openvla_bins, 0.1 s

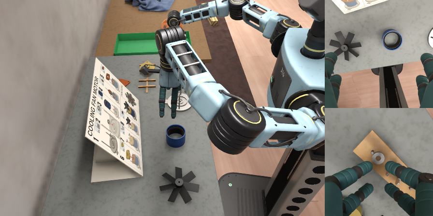R 63 -275 1419, 3 71 70, 74 46 -50, 16, tips 19 -16 130, 19 16 129, -19 16 129, -19 -16 129. L 28 -28 859, 3 71 70, 17 -70 70, 112, tips 19 66 131, 19 -66 131, -19 -66 131, -19 66 131. Base. Camera 866, -3 -71 -70

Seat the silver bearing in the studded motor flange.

128 132 131 128 128 128 59 128 128 128 128 128 128 128 128 128 128 128 128 128 128 128 128 128 128 255 128 128 128 128 128 128 128 128 128 128 128 128 128 128 128
